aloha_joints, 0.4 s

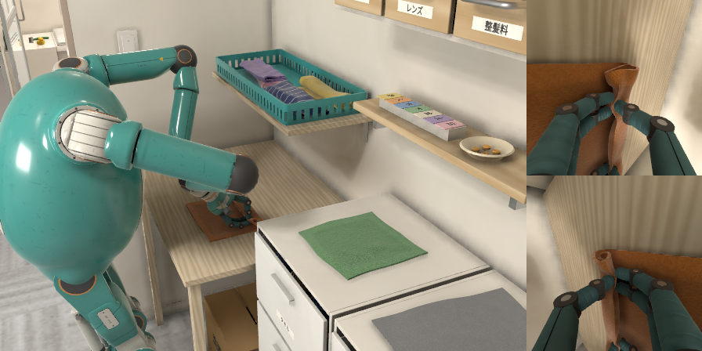R joints 73 35 -99 116 15 -83 -65, 430 -56 29, 68 3 -73, -73 0 -68, 0, tips 0 -9 144, 12 9 145, -12 8 145. L joints 103 25 -135 119 -160 68 153, 430 97 29, 68 -3 -73, 73 1 68, 0, tips 0 8 144, 12 -8 145, -12 -10 145. Torso joints 484. Base. Camera -68 -1414 868, 34 83 -43, 92 -39 -3
[1.799, 0.439, -2.355, 2.078, -2.787, 1.190, 2.662, 0.00, 0.000, 0.008, 0.144, 0.012, -0.008, 0.145, -0.012, -0.010, 0.145, 1.276, 0.603, -1.730, 2.024, 0.270, -1.454, -1.140, 0.00, 0.000, -0.009, 0.144, 0.012, 0.009, 0.145, -0.012, 0.008, 0.145, 0.484, 0.000, 0.000, 0.000]

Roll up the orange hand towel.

[1.790, 0.451, -2.341, 2.077, -2.776, 1.178, 2.638, 0.00, 0.000, -0.003, 0.138, 0.012, 0.001, 0.141, -0.012, 0.000, 0.141, 1.277, 0.608, -1.725, 2.024, 0.289, -1.443, -1.145, 0.00, 0.000, 0.003, 0.138, 0.012, 0.001, 0.142, -0.012, 0.000, 0.142, 0.485, 0.000, 0.000, 0.000]
